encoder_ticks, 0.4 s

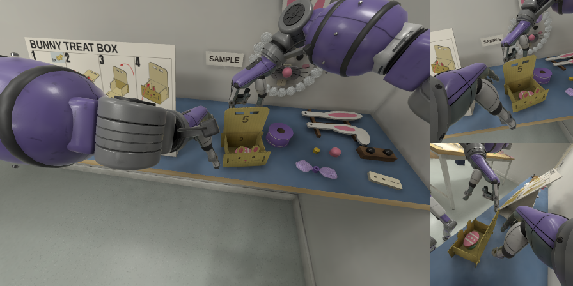R joints 123 29 -93 64 132 -82 -58, 543 -76 121, -24 -3 -97, -9 100 0, 30, tips 15 16 125, 15 78 126, 6 43 75, -10 40 66. L joints 124 43 -98 142 39 -75 119, 433 7 116, 12 -42 -90, -99 -5 -11, 71, tips 15 12 123, 16 -106 124, 6 -44 74, -10 -40 66. Torso joints 385. Base. Head 1 49. Camera 179 2 402, 66 1 -75, 2 -100 0
3452,2375,990,2778,3547,1110,1391,30,15,16,125,15,78,126,6,43,75,-10,40,66,3462,2538,933,3665,2488,1194,3400,71,15,12,123,16,-106,124,6,-44,74,-10,-40,66,385,0,0,2048,2061,2602

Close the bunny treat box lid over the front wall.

3462,2373,992,2776,3550,1102,1397,30,15,16,125,15,77,126,6,43,74,-10,40,66,3211,2700,991,3568,2246,1582,3523,72,15,12,123,16,-106,123,6,-44,75,-10,-40,66,383,0,0,2048,2060,2602
